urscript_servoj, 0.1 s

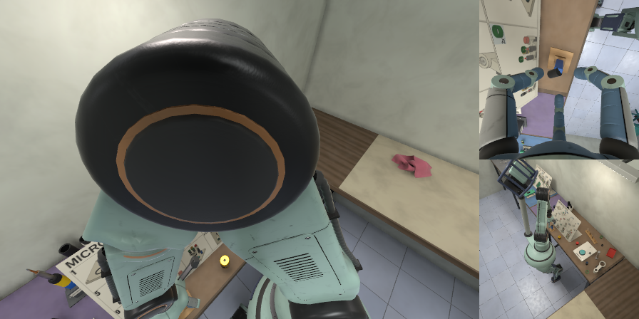R joints -48 15 143 -27 17 -87, 201 225 910, 6 1 -100, -94 34 -6, 56, tips 0 -36 146, 31 17 146, -31 18 146. Torso joints 290. Base. Camera 29 153 1543, 50 -49 -72, -70 -71 0
servoj([-0.8358, 0.2550, 2.4902, -0.4660, 0.2937, -1.5222])
rq_move(155)
set_thumb([0.000, -0.036, 0.146])
set_index([0.031, 0.017, 0.146])
set_middle([-0.031, 0.018, 0.146])
set_torso([0.290])
set_base([0.000, 0.000, 0.0000])

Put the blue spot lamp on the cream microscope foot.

servoj([-0.8382, 0.2627, 2.4972, -0.5312, 0.2775, -1.4641])
rq_move(156)
set_base([0.000, 0.000, -0.0001])
